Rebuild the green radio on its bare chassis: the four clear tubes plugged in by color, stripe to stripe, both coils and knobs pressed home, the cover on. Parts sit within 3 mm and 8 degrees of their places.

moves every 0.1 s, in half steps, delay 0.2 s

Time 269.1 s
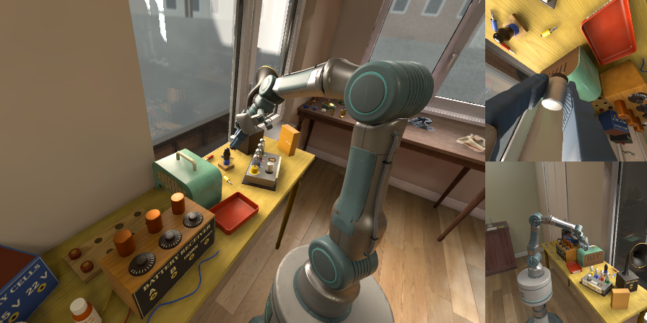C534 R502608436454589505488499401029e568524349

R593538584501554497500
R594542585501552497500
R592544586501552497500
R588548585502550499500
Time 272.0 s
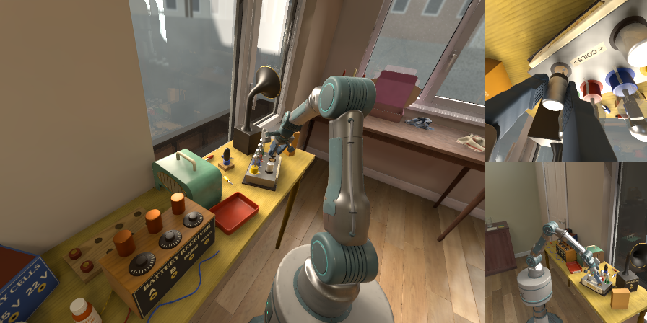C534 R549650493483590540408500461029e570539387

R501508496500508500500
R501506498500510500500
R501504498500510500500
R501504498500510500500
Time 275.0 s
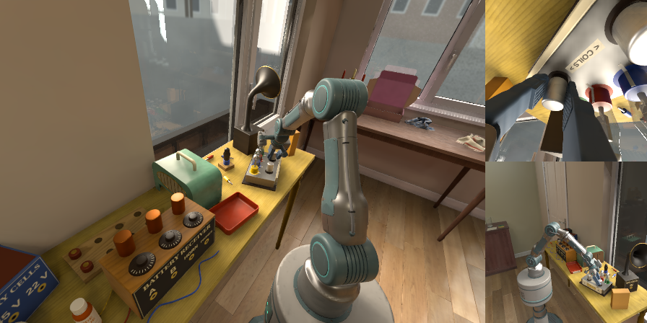C534 R549656493493590543402501482029e567541390

hold
R501496496500500500500
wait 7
R501496496500500500510
R501496496500500500508
hold
hold
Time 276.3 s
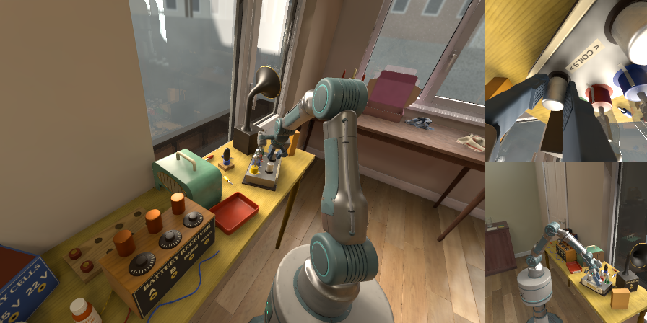C534 R549656493493590543402501483029e567541389

hold
R500496500
R498488500
R498468500
R499442496500498500500
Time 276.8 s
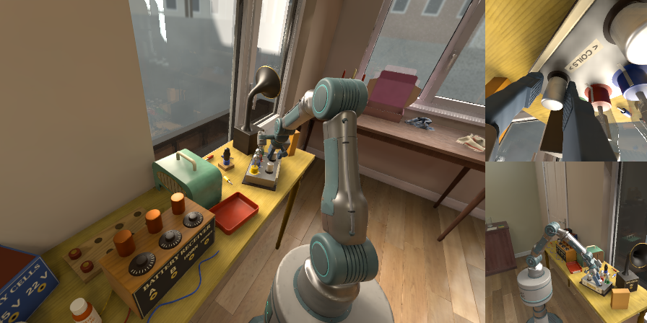C534 R549656493493590543402501482037e567541389

R496416487500494500500
R489402475500492500500
R473400455500486502500
R455410436500482500500
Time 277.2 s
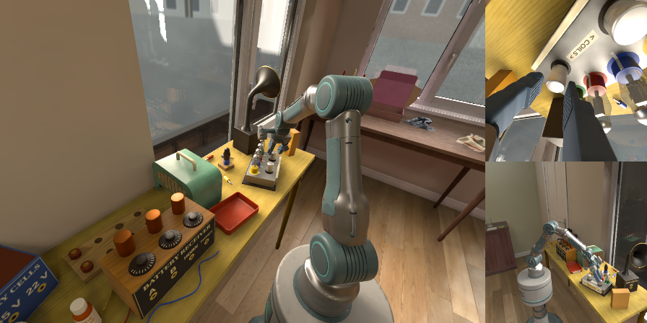C534 R548645493492590543402501481037e567538384

R435428423500478500500
R422444418500478500500
R414458417497476501500
R413462416497476501500
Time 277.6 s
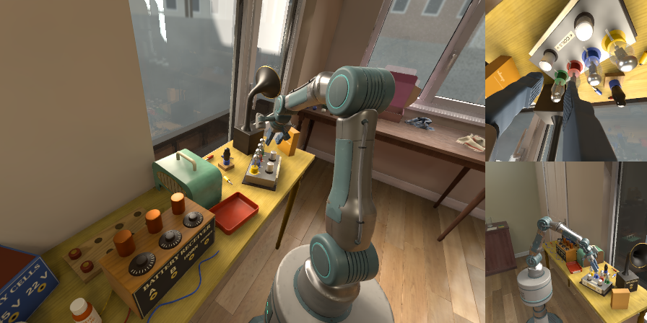C534 R539627481487590542405501469037e567530369

R410466417498474499500
R408468415500474500500
R407472416499474502500
R407474415499472502503
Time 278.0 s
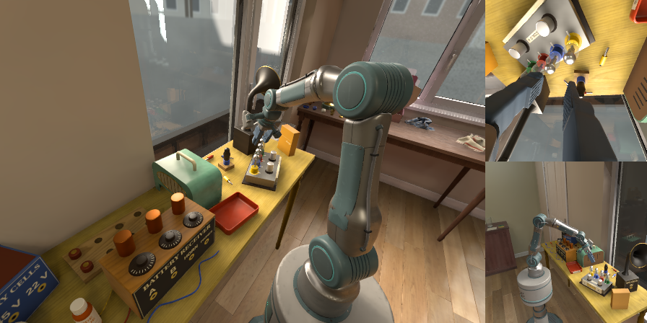C534 R522619464481590539411501454037e566526357

R407476416497472501503
R406476415499472502500
R405480414499470502500
R405486414499470501500
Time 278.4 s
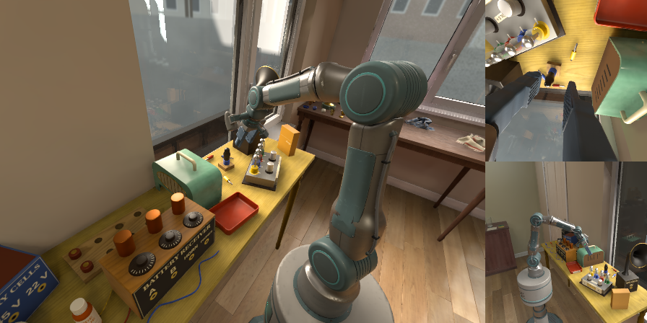C534 R502614447474590535422502438040e566524348

R403492416499470501500
R401496416498470501500
R402502416498470501500
R401506417497470502500
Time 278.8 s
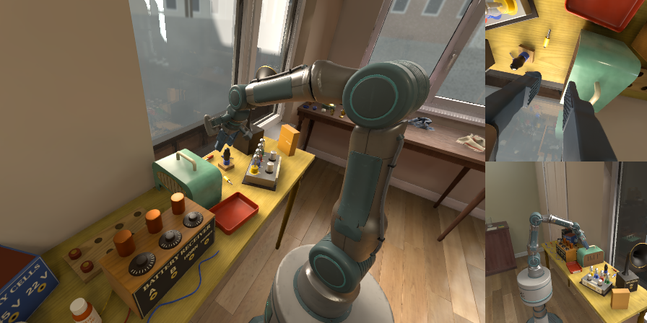C534 R483611430468590529436502423040e564524344

R402512417497470502500
R402516419498470501500
R402524419498470501500
R402528420498470501500
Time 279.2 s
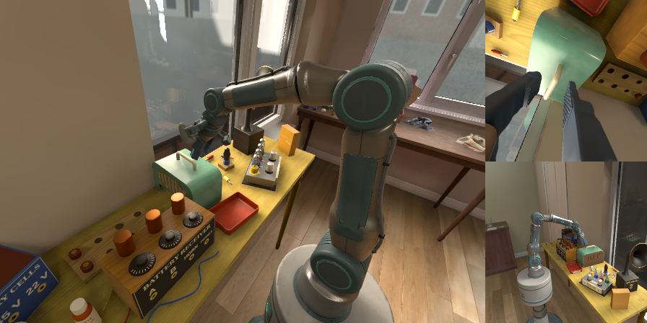C534 R463612413463591521453501412040e559525345

R403534423499470503500
R405538425499470503500
R406544425499470502500
R405548428498472502500
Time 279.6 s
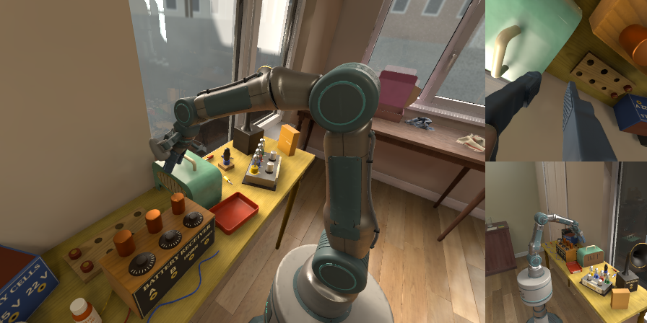C534 R443618397460591512473501404040e548527347

R406550427498472502500
R408550427500474500500
R410550427500474500500
R411552427498474502500
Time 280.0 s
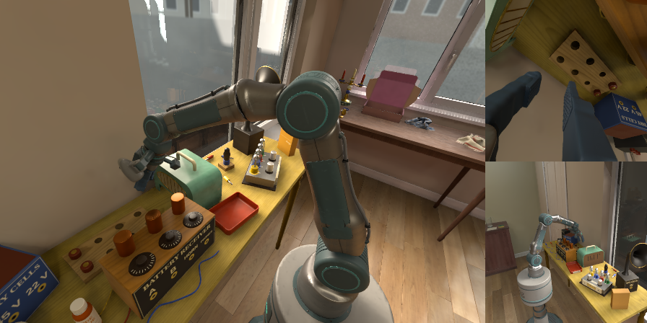C534 R424627382458591504493501400040e533533348

R413552427498476502500
R414552425500476502500
R414554422500478502500
R419554422500478502500
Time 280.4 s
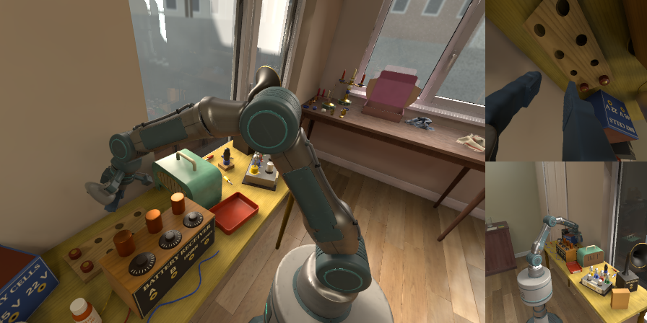C534 R405638368459591496510500401040e517542348

R432554423498480502500
R445550429498484501500
R461544446499492502500
R475536463499496502500
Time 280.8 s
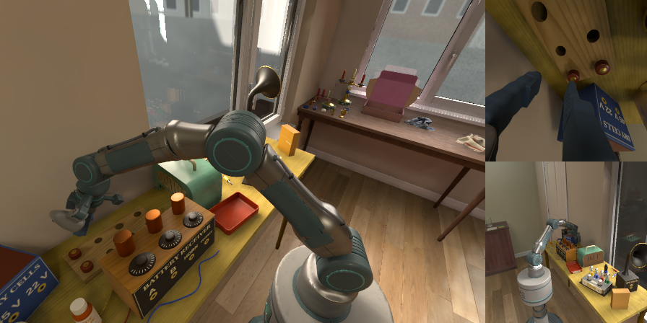C534 R389649351460591489526500403040e503554344

R491520482
R499506496
hold
hold
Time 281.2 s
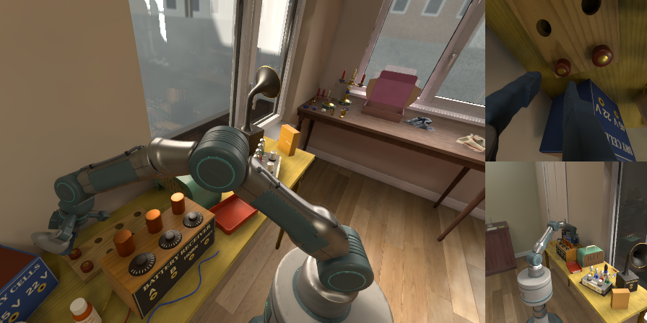C534 R383657343461591487530500405040e496561341

hold
hold
R503498503
R505498504
hold
